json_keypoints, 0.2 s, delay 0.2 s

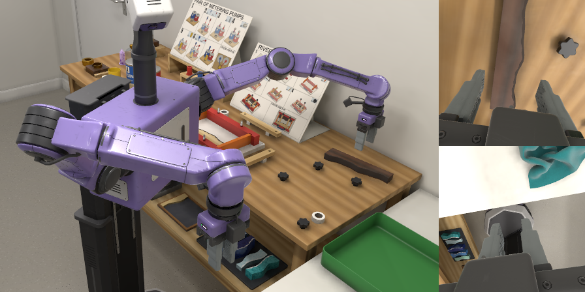R 455 -331 262, 0 0 -100, -39 -92 0, 26. L 571 569 115, -1 -1 -100, -27 -96 1, 70. Base. Camera 758 -991 958, -37 77 -51, 89 46 4
{"right": {"points": [455.4, -330.5, 382.1, 464.4, -309.4, 262.1, 446.2, -351.9, 262.1]}, "left": {"points": [571.6, 569.7, 234.6, 558.7, 525.5, 115.0, 583.2, 612.3, 114.3]}, "base": [0.0, 0.0, 0.000]}

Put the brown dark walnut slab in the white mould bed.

{"right": {"points": [455.4, -330.6, 382.0, 464.3, -309.5, 261.9, 446.1, -352.0, 262.0]}, "left": {"points": [569.4, 572.5, 211.2, 556.9, 528.7, 91.4, 581.4, 615.4, 91.0]}, "base": [0.1, 0.0, 0.000]}
